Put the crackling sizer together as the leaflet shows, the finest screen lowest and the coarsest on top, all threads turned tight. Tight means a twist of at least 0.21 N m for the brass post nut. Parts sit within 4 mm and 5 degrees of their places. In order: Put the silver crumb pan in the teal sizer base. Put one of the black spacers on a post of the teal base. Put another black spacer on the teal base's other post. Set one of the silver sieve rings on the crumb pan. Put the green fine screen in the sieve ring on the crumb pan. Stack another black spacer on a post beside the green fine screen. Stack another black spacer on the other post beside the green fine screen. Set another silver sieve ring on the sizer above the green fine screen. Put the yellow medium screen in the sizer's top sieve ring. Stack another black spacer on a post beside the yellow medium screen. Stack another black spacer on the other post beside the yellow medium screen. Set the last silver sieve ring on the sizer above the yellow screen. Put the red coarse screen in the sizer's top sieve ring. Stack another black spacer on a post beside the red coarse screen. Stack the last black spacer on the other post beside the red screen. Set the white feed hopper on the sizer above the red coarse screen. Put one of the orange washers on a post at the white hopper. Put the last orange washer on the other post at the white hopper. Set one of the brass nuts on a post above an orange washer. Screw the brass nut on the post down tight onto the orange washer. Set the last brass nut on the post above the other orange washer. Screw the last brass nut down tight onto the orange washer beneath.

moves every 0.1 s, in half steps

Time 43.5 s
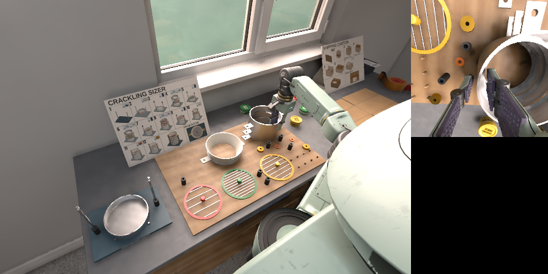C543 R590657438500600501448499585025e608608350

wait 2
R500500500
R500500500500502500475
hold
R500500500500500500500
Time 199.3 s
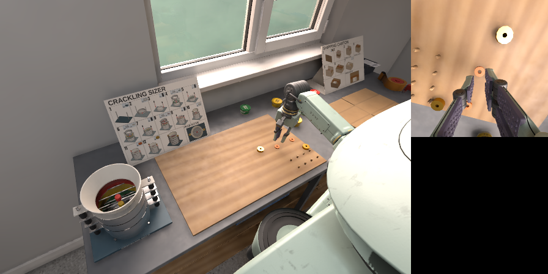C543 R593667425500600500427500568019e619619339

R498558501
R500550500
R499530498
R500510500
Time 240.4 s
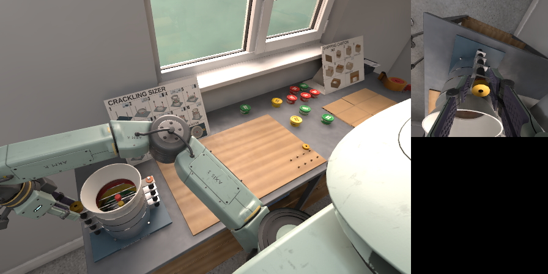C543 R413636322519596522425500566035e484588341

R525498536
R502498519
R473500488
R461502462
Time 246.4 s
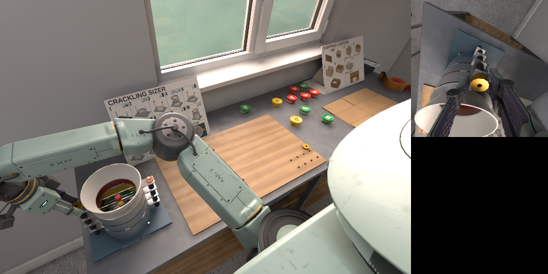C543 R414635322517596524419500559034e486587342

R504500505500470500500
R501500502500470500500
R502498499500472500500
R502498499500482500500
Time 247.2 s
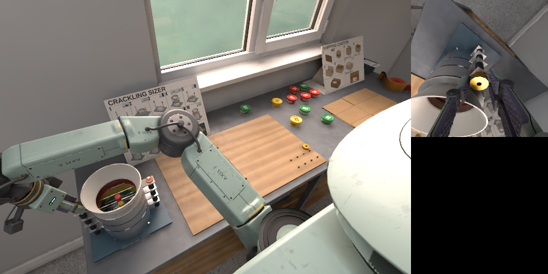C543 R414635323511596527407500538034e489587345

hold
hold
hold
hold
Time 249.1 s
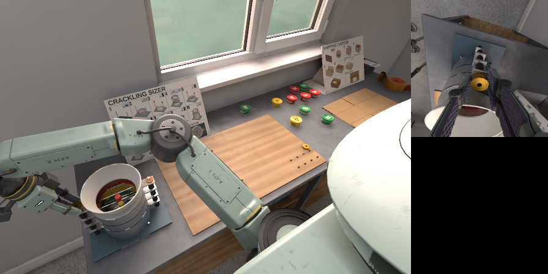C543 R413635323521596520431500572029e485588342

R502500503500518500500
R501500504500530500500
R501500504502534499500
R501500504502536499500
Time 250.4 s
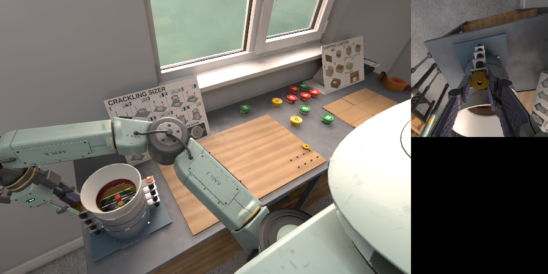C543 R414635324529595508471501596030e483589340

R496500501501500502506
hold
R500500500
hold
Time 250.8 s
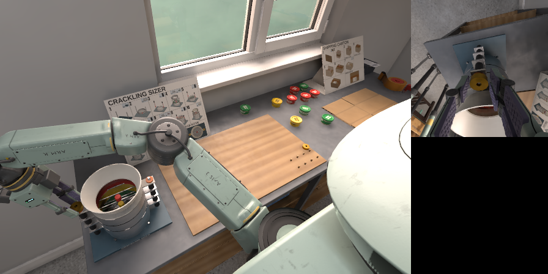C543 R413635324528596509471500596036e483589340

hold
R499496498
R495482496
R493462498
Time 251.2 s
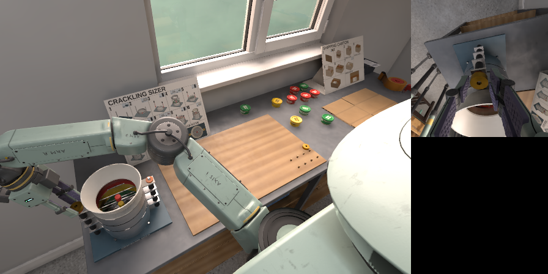C543 R413634324528596509471500596036e483588340

R501444502500504503500
R519432508499508506500e525454496
R546440521499510506500e556448521
R571452532498512507500
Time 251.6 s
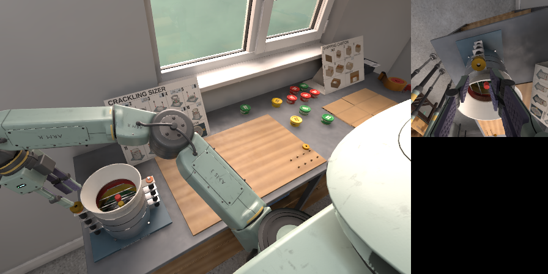C543 R417621326526596507475499597036e488580340

R590474540498514507500
R601488545498514507500e610484570
R605496547498514507500e611504572
R608498547498516507500e615506564
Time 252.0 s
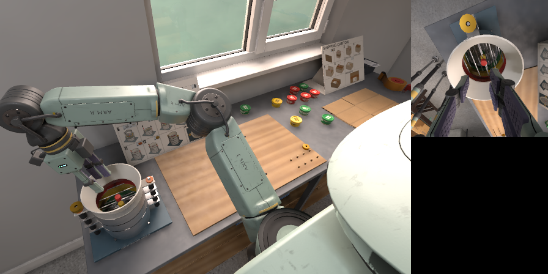C543 R434618333521598504484499599036e510576354

R605502547499514506500
R606506545499514506500
R605512547496514505500
R606516548498516507500
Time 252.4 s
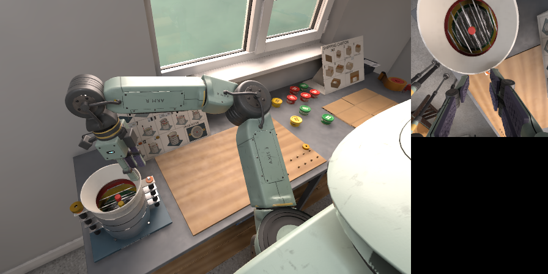C543 R459618344515599501495499600036e536577362

R606522548499514506500
R604524545499514506500
R601528545499514506500
R602528546499514506500
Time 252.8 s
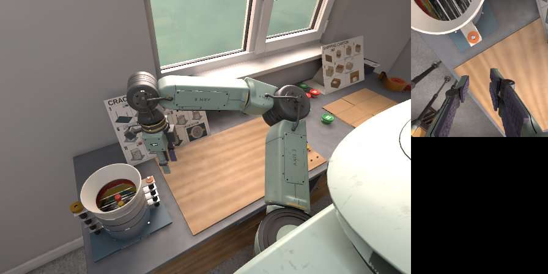C543 R480623353510600500506500600036e562582364

R602528546500514507500e622530479
R602528546500514507500e619530469
R604528545500514507500e614536462
R601528545500514507500e603544461
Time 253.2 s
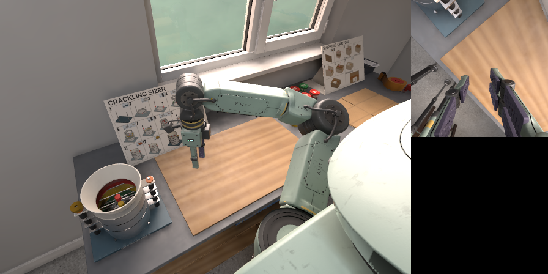C543 R502629363504600499516500599036e587589359

R601528545502514506500e600544453
R601528545502514506500e591534442
R601528545502514506500e587512425
R601526545502514506500e579508421
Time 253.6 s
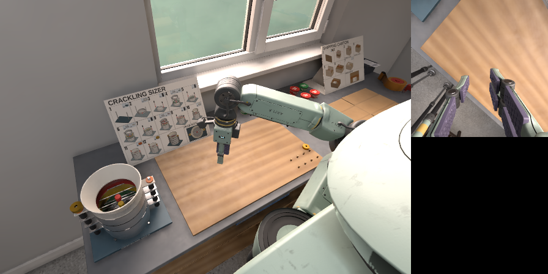C543 R523635372498600500526500597036e607597346

R601526545502514506500e571522427
R601528545502514506500
R601528545502514506500e553524433
R601526545505514506500e545508429
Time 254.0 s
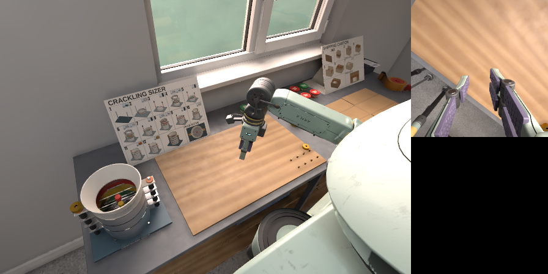C543 R544641382493600502535501594036e621602332

R601526545505514506500e536512438
R601528545504514505500
R601528545504514505500
R601526545505514506500
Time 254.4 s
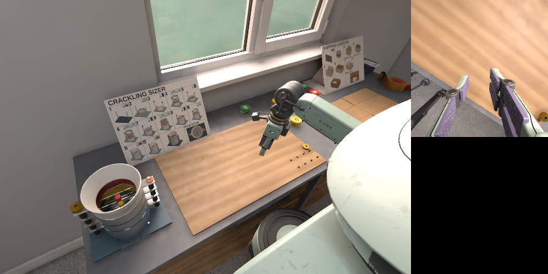C543 R566647391489599505545501589036e628607320

R599526546505514506500
R602528546505514506500
R601528545505514504500
R601526545505514504500
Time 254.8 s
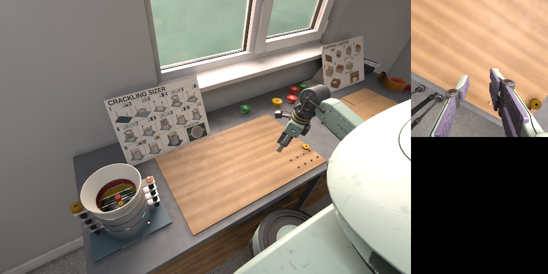C543 R584652400484598509552501585036e631614315

R599526546506514505500
R600528547506516505500
R602528546506516505500
R600526547506514505500
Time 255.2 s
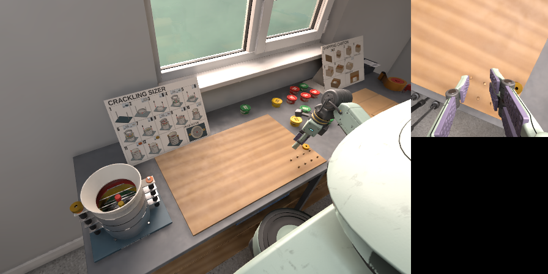C543 R608658410481597515562500578036e632619314

R596524545505514504500
R588524541505512504500
R570518533504510502500
R547514522504508502500
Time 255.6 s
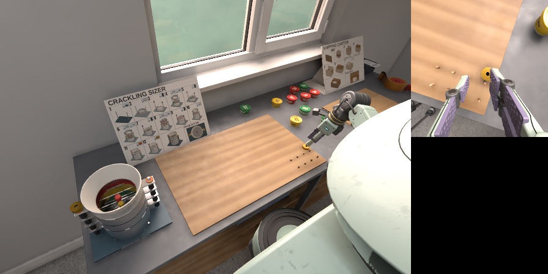C543 R627663418479596519569501573036e630622319

R521506514
hold
hold
hold
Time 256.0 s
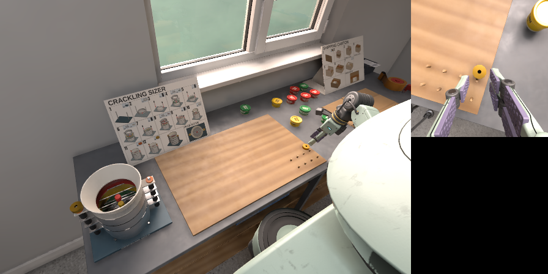C543 R630664420479596520570500572036e630622320

hold
hold
R497512502500500500505
R495526506
R492538509
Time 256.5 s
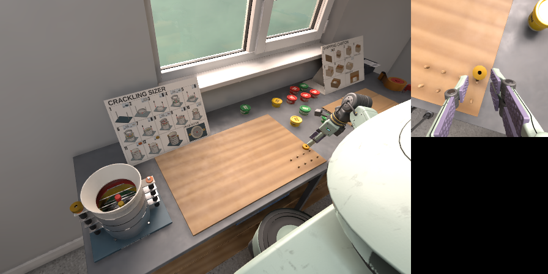C543 R629667421479596520570500572041e630624320

R490542510
R492538509
R492532506
R496518505
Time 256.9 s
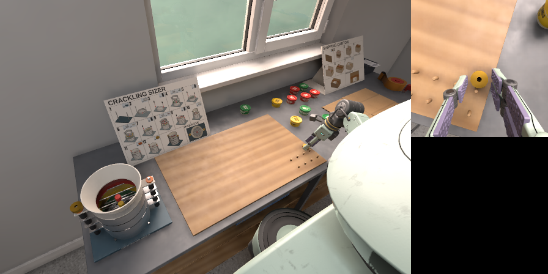C543 R628674422479596520570500571041e629627321

hold
hold
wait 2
R499500498500502500479
hold
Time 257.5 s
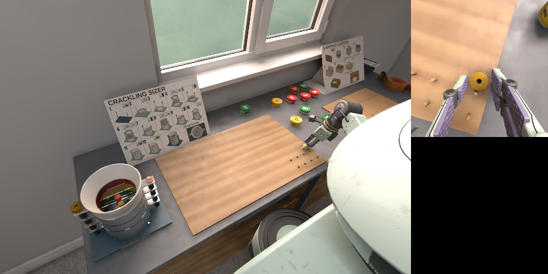C543 R627675423479596521570500571041e629628321

R500500500
hold
hold
hold
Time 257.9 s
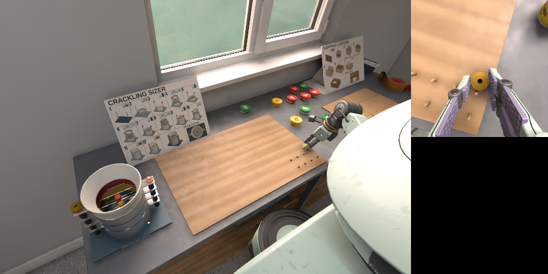C543 R627675423479596521571500571030e629628321

hold
hold
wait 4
R500496500
R500482500
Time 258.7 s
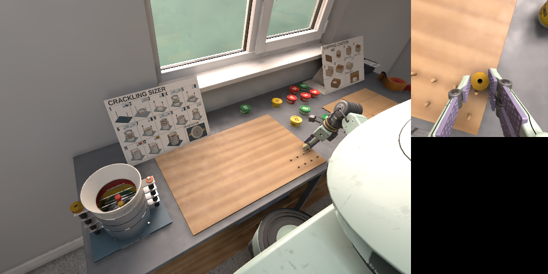C543 R627675423479596521571500571030e629628321

R496468498500498500500
R481464492500494500500
R460466483500488500500
R431470471500482500500
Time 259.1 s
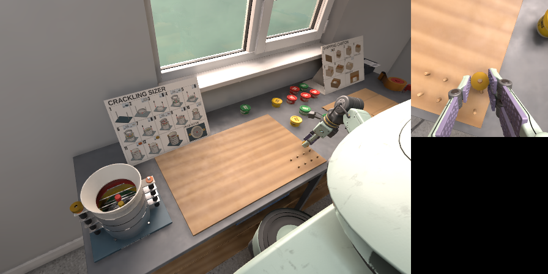C543 R623668421478596520567500574030e630625320

R412470463500476500500
R398468457500472500500
R396470455498472501500
R395474456498472501500
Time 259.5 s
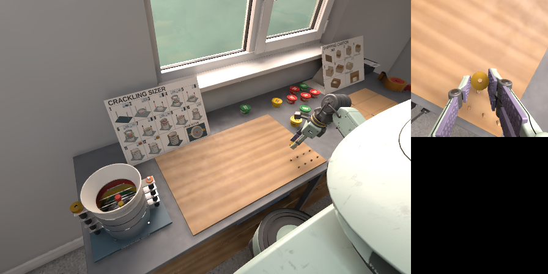C543 R603662412476596516553499585030e632623315

R395474456498472501500
R395474456498472501500
R395474456498472501500
R394474455498472501500
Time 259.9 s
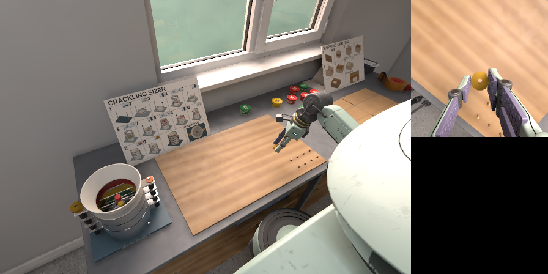C543 R584658404474596511537499593030e631621316

R391472454500470503500
R394472455500470503500
R395474456498472501500
R395474456498472501500
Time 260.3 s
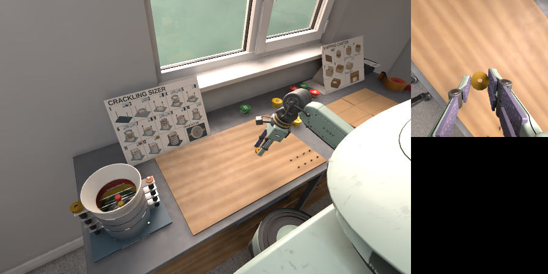C543 R559651394472596505515499599030e629618321

R393474457498472501500
R395474456498472501500
R395474456498472501500
R392474456500472503500
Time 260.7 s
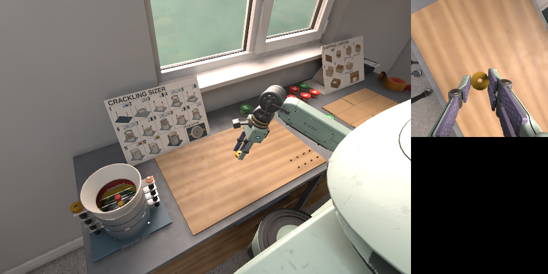C543 R537646384472596498495500600030e623614332

R395472456501472502500
R394474455500472500500
R394474455498472501500
R394474455498472501500
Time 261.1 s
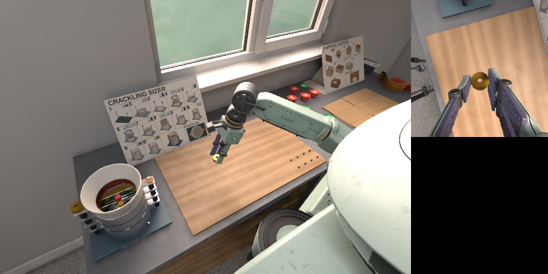C543 R515641375473596493475500597030e612608346

R396474458500472503500
R395472456500472503500
R395472456501472502500
R396474455500474500500
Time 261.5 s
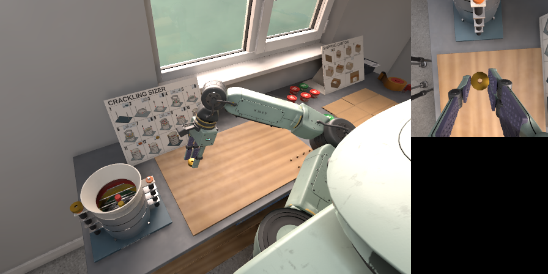C543 R493635366474596487456500590030e594602359

R395474456498472501500
R399474458500474503500
R404476459501476502500
R427482469501482502500
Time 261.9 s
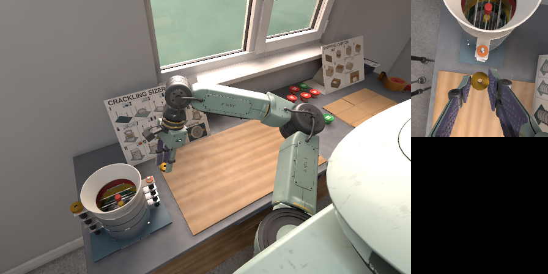C543 R472630357477596482439500580030e573596368

R450488480498486501500
R476494491
hold
R500500500501500502500
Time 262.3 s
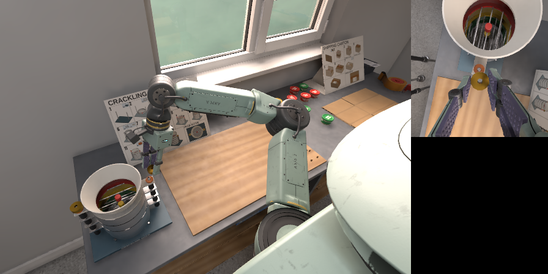C543 R465628354478596480435501576030e565595369

hold
R500500500
R494500492
R486502485
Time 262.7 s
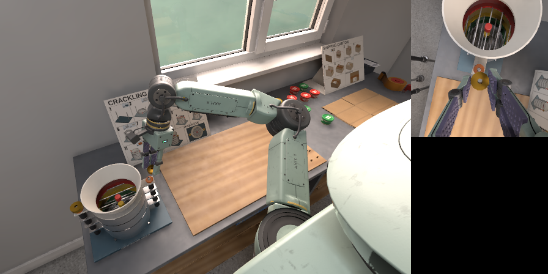C543 R465628353478596481435500576030e565595369

R482504483502500499500
R485504486
R491508492
R496514495
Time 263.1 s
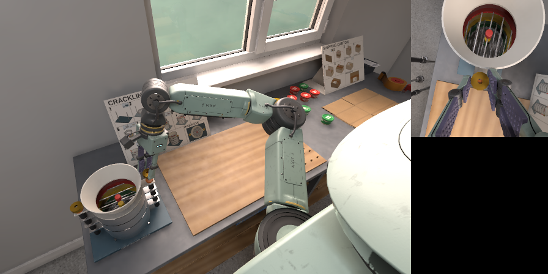C543 R462629350478596482435500576030e562594370

R499520498
R500522500500502500500
R501514502500514500500
R502506499500526500500
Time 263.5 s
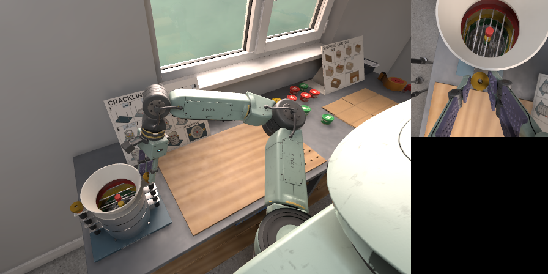C543 R462633350478596482437500578030e563595370

R500502500500536500500
R502502499500538500500
R502502499500540500500e509496496
R500502500500540500500e506504501
